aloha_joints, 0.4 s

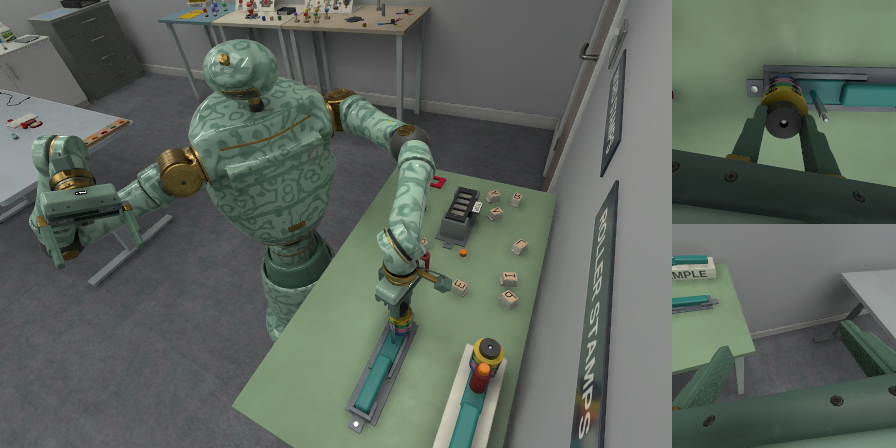R joints 12 76 62 138 -132 118 -33, 377 -403 385, 87 3 -49, 25 -88 40, 110. L joints 107 7 -101 54 -110 103 34, 617 63 109, 0 0 -100, 33 -94 0, 34. Torso joints 270. Base. Camera 962 -195 805, -66 27 -70, 48 87 -12
[1.872, 0.122, -1.770, 0.948, -1.928, 1.797, 0.585, 0.31, 0.217, 1.335, 1.074, 2.401, -2.298, 2.061, -0.567, 1.00, 0.270, 0.000, 0.000, 0.000]

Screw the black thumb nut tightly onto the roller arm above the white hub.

[1.900, 0.125, -1.823, 0.966, -1.863, 1.753, -0.225, 0.29, 0.217, 1.335, 1.075, 2.401, -2.298, 2.063, -0.568, 1.00, 0.270, 0.000, 0.000, 0.000]
